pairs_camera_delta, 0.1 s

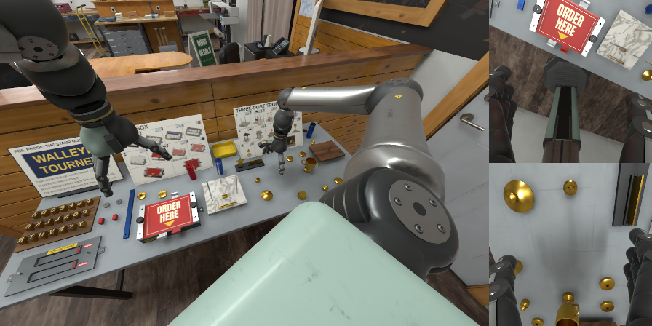R 147 -12 802, -2 68 73, -33 -69 64, 126, tips 0 -75 145, 23 74 147, 0 74 147, -23 74 147. L -268 16 410, 0 66 75, 77 -48 42, 126, tips 0 76 145, 23 -74 147, 0 -74 147, -23 -74 147. Base. Camera 735, 0 -66 -75

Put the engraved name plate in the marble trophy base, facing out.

R: position x=-1 y=-7 z=+0 rotation rx=+0.9 ry=+2.1 rz=+0.8 | L: position x=+0 y=+0 z=+0 rotation rx=+0.1 ry=+0.0 rz=+0.0
